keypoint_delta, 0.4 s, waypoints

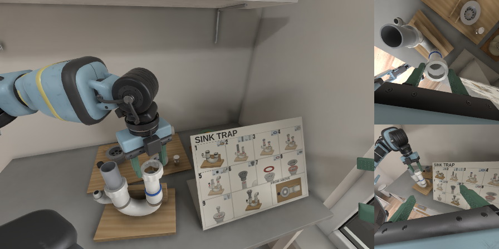R 275 205 147, -68 40 61, 68 4 73, 110. L -95 314 282, -1 100 1, 80 0 60, 58. Base. Camera 547, 0 55 84, 100 0 0

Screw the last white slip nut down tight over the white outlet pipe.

R500500501500500500500501499 L496528498493500493507500507 B500500500
